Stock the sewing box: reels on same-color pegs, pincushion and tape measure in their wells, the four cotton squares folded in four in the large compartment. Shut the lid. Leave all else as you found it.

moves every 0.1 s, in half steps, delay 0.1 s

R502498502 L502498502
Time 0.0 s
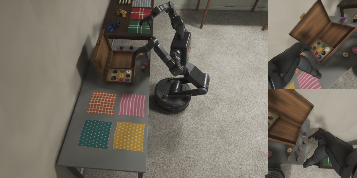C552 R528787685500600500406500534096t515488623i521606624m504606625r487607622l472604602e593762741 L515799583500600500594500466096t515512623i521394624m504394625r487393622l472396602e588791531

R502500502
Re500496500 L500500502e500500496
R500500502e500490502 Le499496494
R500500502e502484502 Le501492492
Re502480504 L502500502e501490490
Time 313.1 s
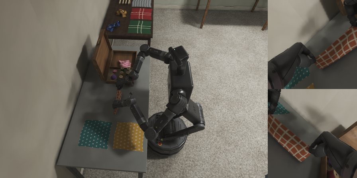C552 R459860532471596497405471490000t514538625i517550625m506545563r490543556l478542551e525803608 L455859479473596508592528474000t515459625i517447626m507455563r490457556l478458551e532841404

R526526500499500508500 L528526497503500508500
R528526499499500508500 L528526497503500508500e529512485
R528526499499500508500 L528526497501500508500
R528524499499500508500e508520503 L526526500501500508500
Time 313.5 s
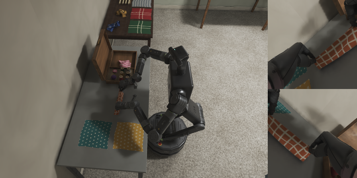C552 R465866532465594496407465490000t514538625i517550625m506545563r490543556l478542551e527809610 L461866479467594510590535474000t515460625i517447626m507455563r490457556l478458551e538844401

R526524500499500508500 L528526499503500508500
R526524498499500508500 L528524497503500508500
R530526497501500506500 L530524497503500508500
R530522499501500508500 L530522497501500508500
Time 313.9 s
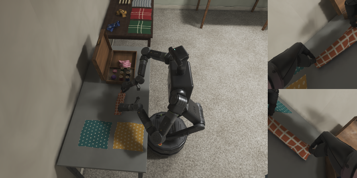C552 R469871531461592496409461490000t514538625i517550625m506545563r490543556l478542551e529814610 L465870478462592511588539475000t515460625i517447626m507455563r490457556l478458551e545847399

R532520499499500508500 L532520499501500508500
R534518499499500508500 L534518499503500508500
R534518499499500506500e510520503 L534518499503500508500
R534516499499500506500e508518499 L536518497503500506500
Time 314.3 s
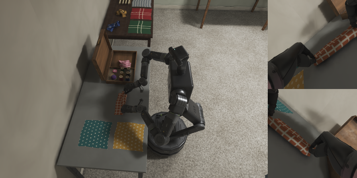C552 R477875531456589495411455491000t514538625i517550625m506545563r490543556l478542551e532819611 L473875478457589513586545476000t515460625i517447626m507455563r490457556l478458551e553850397

R534516499499500508500e510520499 L534516497501500506500
R534516499501500508500 L534514499503500506500
R530514499501500506500 L530514499503500506500
R526512498498500504500 L526512498501500506500
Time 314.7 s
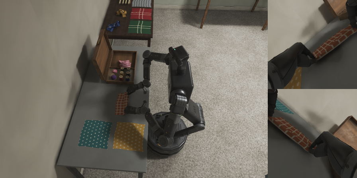C552 R482878531452587495413451490000t514538625i517550625m506545563r490543556l478542551e534823611 L478878478454588514584548476000t515460625i517447626m507455563r490457556l478458551e560852396

R518508500 L518508498500500504500
R510504501500500502500 L510504499500500502500
R504500500 L504502502
hold
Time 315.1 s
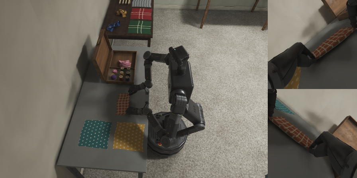C552 R485879530450586495414450491000t514538625i517550625m506545563r490543556l478542551e535825611 L481879477452587514583550476000t515460625i517447626m507455563r490457556l478458551e563852395

hold
L500498500
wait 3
R498500502 L498498500
hold
R498500500
hold
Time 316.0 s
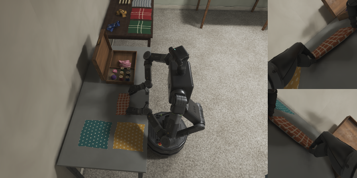C552 R484879530450586495414450491000t514538625i517550625m506545563r490543556l478542551e535825610 L481879477452587514583550476000t515460625i517447626m507455563r490457556l478458551e563852395

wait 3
Rt504528488i505475487m500500501 Lt503472487i505527487m500500501r500500501l500500501
Rt502515494i502489495m500499505r500498504l501499503 Lt501486494i502513494m500501505r500501502l501502502
Rt501499498i499506499m500501507r500496506l501498507 Lt500503498i499496499m500502508r500501505l501502505
Rt501493499i499512500m500499509r500498505l500499505 Lt500508499i499490500m500500506r500502505l501502507
Rt501492500i498513500m500499507l500499503 Lt500509499i499490499m500500503l500501506
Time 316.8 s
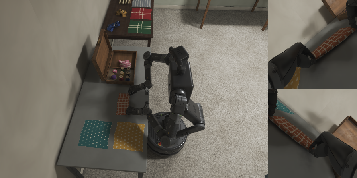C552 R484879530450587495414450491000t514538624i517553625m506545568r490540561l479540556e535826610 L481879477452587514583550476000t515461624i516446625m507457569r490458560l479460554e563852395

Ri499509501r500500502l500500502 Lt500507500i499492500m500500502r500500502
Rt500498500i499503500r500500502 Li500497500m500500502r500500502
Rr500500502l500500502 Lt500500501i500500501m500500502r500500502
Ri500499500r500500502 Lm500500502r500500502
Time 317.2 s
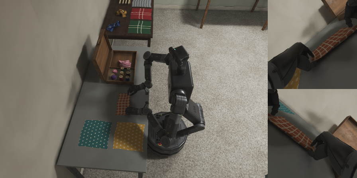C552 R484879530450587495414450491007t515531624i515563625m507544574r490540564l479540558e535826610 L481879477452587514583550476008t515469624i516437625m507456572r490459564l478461559e563852395

Rr500500502 Lr500500502
hold
Lr500501501
Lr500501501
hold
R502498502500500498500 L502500502500500498500
R502498502500500496500 L502500502500500496500
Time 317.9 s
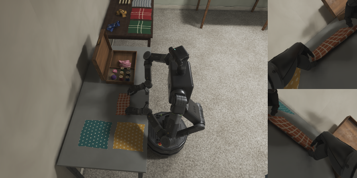C552 R485879530451587495414450491007t515531624i515562625m507544574r490540566l478540559e535825610 L481879477452587514584550476007t515469625i516438626m507456574r490460566l479461559e563852395

R504498500501500492500 L504498502497500492500
R508500499501500488500 L506498499497500488500
R510500499500500484500 L508500499497500486500e477488494
R510500499502500482500 L510500499494500484500
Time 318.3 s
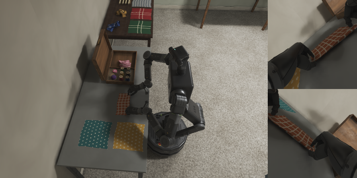C552 R486880530458590495410457491007t515531624i515562625m507544574r490540566l478540559e535824611 L482880477459590513587543475007t515469625i516438626m507456574r490460566l479461559e560851395

R510500499502500482500e488482497 L512500501494500482500
R510498499502500482500 L512500501494500480500
R512498499502500482500 L512500499494500480500
R512498499502500482500 L512498499494500482500
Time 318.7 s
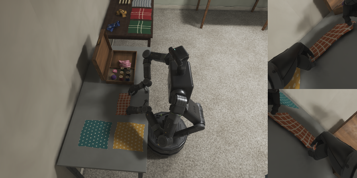C552 R489880530470595497405470490007t515531624i515562625m507544574r490540566l478540559e532821611 L485880477471595509592530474006t515468625i516438626m507456574r490460566l479461559e556849395

R514500499502502482500 L514498501494500482500
R516500498502500482500 L514498501494500482500
R516498498502500482500 L514498501494500482500
R514494501502500482500 L514496501494500484500
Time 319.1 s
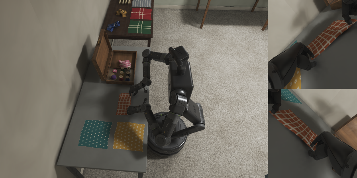C552 R492880530482598498402482490007t515531624i515562625m507544574r490540566l478540559e531819610 L488880477483598505595518473006t515468625i516438626m507456574r490460566l479461559e552849396

R512486499501498486500 L512486499497502486500
R508476499501496488500 L508476495497502488500
R504466500501494492500e492466505 L503466492497502490500
R500462500501492494500 L501462492497504492500
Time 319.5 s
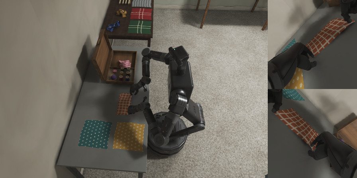C552 R494876529491600499401491488007t515531624i515562625m507544574r490540566l478540559e530814611 L490876476491600502595509471006t515468625i516438626m507456574r490460566l479461559e548847396

R500466502501494494500 L499464492
R500472500500494496500 L499472494500502496500
R502478500500496498500 L500480496500502496500
R500486500 L500484498
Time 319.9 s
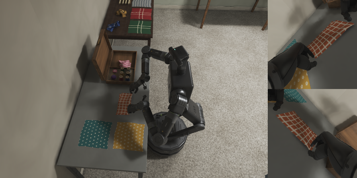C552 R494870530494600499402494483007t515531624i515562625m507544574r490540566l478540559e530809612 L490870475495600502595506469006t515468625i516438626m507456574r490460566l479461559e546844395

R500494502
hold
hold
hold
R498496498500496500500t500493500i500507500 L500496498500502500500t500505500i499496500
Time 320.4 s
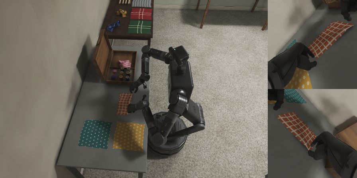C552 R494870530494600499402494483007t515531624i515562625m507544574r490540566l478540559e530809612 L490870474495600502595505469007t515469625i516437626m507456574r490460566l479461559e545843395

R495496494500492498500t500490500i500511500 L497494494500504500500t500510500i499490500
R491494491502486500500 L493488489500506500500t500510500
R489494487502482500500 L491486485500508500500
R485492485500476500500 L488482481498510500500
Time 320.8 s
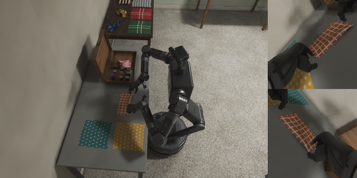C552 R492869528495600499403495475022t515522624i515573625m507544574r490540566l478540559e529808612 L489868472495600502594505465021t515478625i515428626m507456574r490460566l479461559e545841393

R482492484500472498500 L486480479498512498500
R480492484500470498500 L484478477500514498500
R480492482500470500500e491478495 L484476477500514500500
R482490482500470500500e489474493 L486478477500514500500
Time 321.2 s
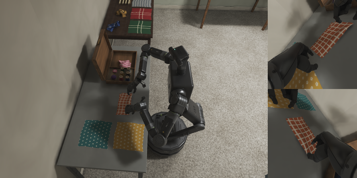C552 R488868524496600499411496455022t515521624i515573625m507544574r490540566l478540559e528804612 L485864468496600501590504456022t515479625i515428626m507456574r490460566l479461559e545835388

R482490482502470500500 L486478477500514498500
R482492482502472498500 L486478477500514498500
R480492482500472498500 L486478477498514500500
R482492482500470498500 L484478477498514500500
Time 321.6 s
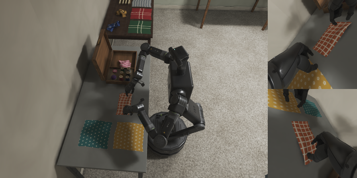C552 R484866520498600499423498436022t515521624i515573625m507544574r490540566l478540559e526799610 L482859462497600501584503447022t515479625i515428626m507456574r490460566l479461559e545830385

R482490482500470500500 L486478477500514498500
R482490482500470500500 L486478477500514498500
R480490484500470500500 L486476477500514500500
R482492484502472500500 L486478479500514500500
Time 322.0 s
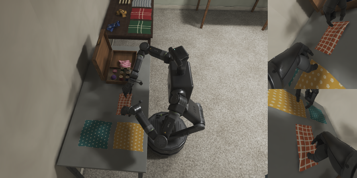C552 R480865516498600499437498422022t515521624i515573625m507544574r490540566l478540559e523794606 L479856458498600501579502439022t515479625i515428626m507456574r490460566l479461559e545826382

R480492484502472500500e484476475 L486476477500514500500
R482492482502470498500e483482473 L486478477498512498500
R480490482500470498500e483492471 L486478477498512498500
R482490482500470500500 L486478479498514498500
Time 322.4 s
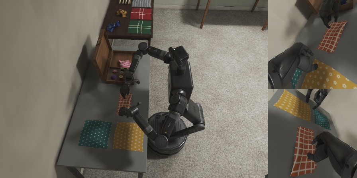C552 R476864513500600500454500411022t515521624i515573625m507544574r490540566l478540559e519791601 L475852453499600500573501432022t515479625i515428626m507456574r490460566l479461559e545822381

R482490484500470500500 L486478479500514500500
R487492485500474500500 L488478483500512500500
R489494487500478500500 L493482485500510500500
R493494493500484500500 L495488490498506500500
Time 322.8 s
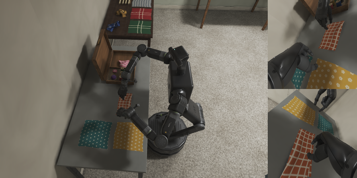C552 R472862509500600500473500404022t515521624i515573625m507544574r490540566l478540559e517794597 L472848449499600500567501425022t515479625i515428626m507456574r490460566l479461559e544820381

R496496496500490500500 L497492494498504500500
L500494500
hold
hold
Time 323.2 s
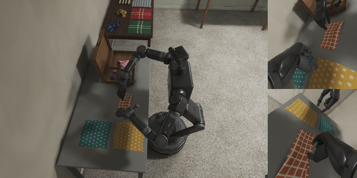C552 R471862508500600500476500403022t515521624i515573625m507544574r490540566l478540559e516796595 L472847448499600500566500424022t515479625i515428626m507456574r490460566l479461559e543820381

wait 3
L504498504
R502498504
hold
hold
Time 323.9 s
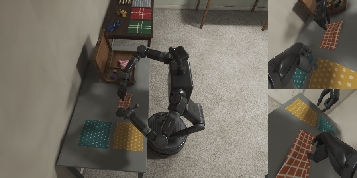C552 R471862509500600500476500403022t515521624i515573625m507544574r490540566l478540559e516796596 L472847449499600500566500425022t515479625i515428626m507456574r490460566l479461559e543820381

hold
R504502500500498500500
R504506498500496500500
R506516495500492500500
R506522495500490500500
